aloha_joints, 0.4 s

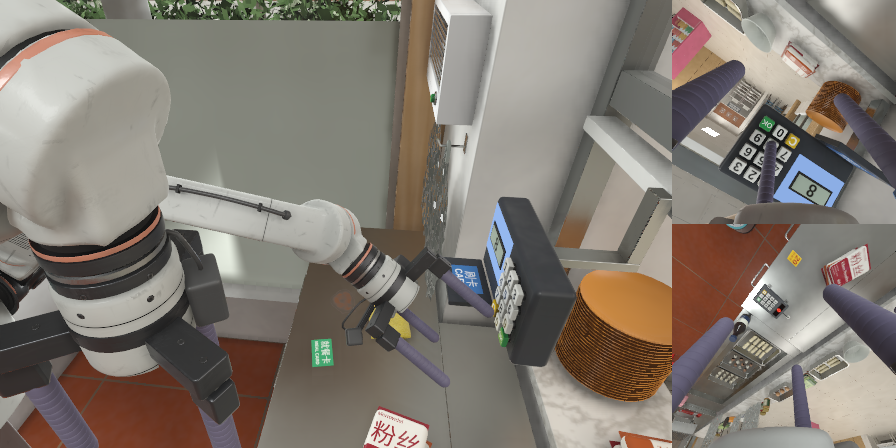R joints 141 -2 22 26 55 -157 81, 662 -147 578, 0 0 -100, 0 100 0, 116. L joints 137 -15 -10 60 56 -32 28, 926 96 406, 79 -22 -57, -31 67 -68, 116. Torso joints 697. Camera 813 -308 883, -11 81 -57, 99 13 -1
[2.390, -0.256, -0.172, 1.041, 0.969, -0.560, 0.487, 1.00, 2.466, -0.041, 0.376, 0.451, 0.959, -2.741, 1.405, 1.00, 0.697]

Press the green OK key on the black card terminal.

[2.375, -0.269, -0.124, 1.055, 0.905, -0.497, 0.509, 1.00, 2.473, -0.040, 0.375, 0.462, 0.948, -2.726, 1.393, 1.00, 0.697]
